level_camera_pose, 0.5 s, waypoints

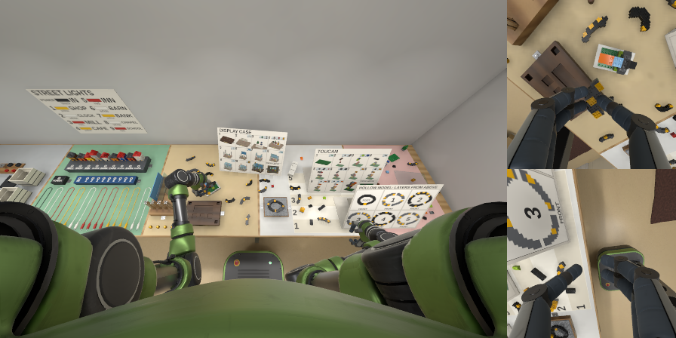R 485 873 145, 0 100 1, -4 1 -100, 26, tips 0 -22 145, 12 21 147, -12 21 147. L -270 854 374, 0 100 0, 71 0 71, 12, tips 0 16 145, 12 -13 146, -12 -13 146. Base. Head 0 59. Camera 1006, 0 86 51, 100 0 0
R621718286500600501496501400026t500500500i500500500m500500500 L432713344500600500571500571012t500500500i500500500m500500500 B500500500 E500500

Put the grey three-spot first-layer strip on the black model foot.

R625718281500600500495500400026 L406720326500600500568500573000t500496499i500504498m500504498
